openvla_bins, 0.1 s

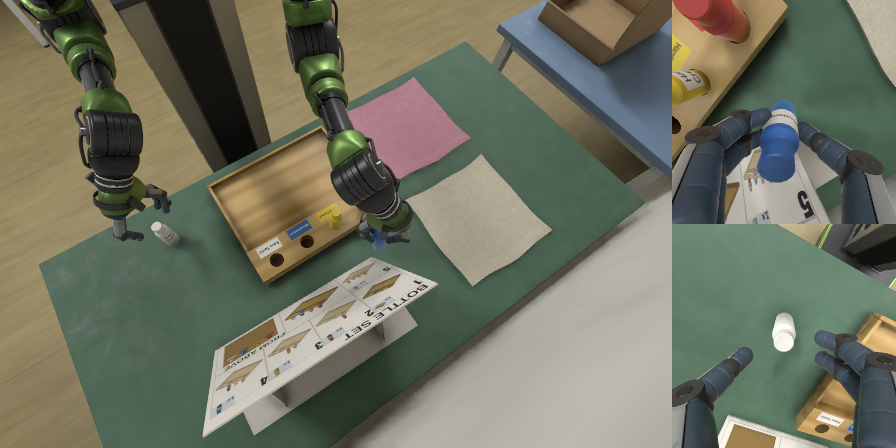R -410 -8 777, -2 39 92, 45 -82 36, 60, tips 0 -39 146, 12 38 146, -12 38 147. L 103 29 799, -1 39 92, 95 29 -11, 22, tips 0 19 144, 12 -20 146, -12 -20 146. Base. Camera 844, 1 -39 -92

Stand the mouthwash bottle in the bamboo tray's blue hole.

128 128 128 128 128 128 121 128 128 128 128 128 128 128 128 128 111 125 124 129 127 129 15 128 128 128 128 128 128 128 128 128 128 128 128
